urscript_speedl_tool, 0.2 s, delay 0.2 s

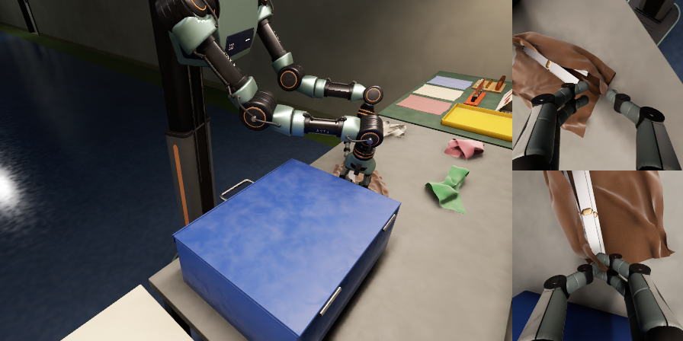R 322 577 813, 3 97 25, 90 8 -44, 0, tips 0 -2 141, 12 5 145, -12 1 143. L 367 574 1020, -29 91 -29, -24 22 94, 25, tips 0 21 145, 12 -21 147, -12 -20 147. Base. Camera 1458, 0 54 84, 100 0 0

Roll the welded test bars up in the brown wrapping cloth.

speedl(in_tool([0.000, 0.000, 0.000, 0.00, 0.00, 0.00]), a=5) # right
rq_move(255) # right
set_thumb([0.000, 0.000, 0.000]) # right
set_index([0.000, 0.000, 0.000]) # right
set_middle([0.000, 0.000, 0.000]) # right
speedl(in_tool([-0.011, 0.007, 0.030, 0.00, 0.00, 0.00]), a=5) # left
rq_move(229) # left
set_thumb([0.000, 0.002, 0.006]) # left
set_index([0.000, 0.000, 0.000]) # left
set_middle([0.000, 0.000, 0.000]) # left
set_base([0.000, 0.000, 0.00])
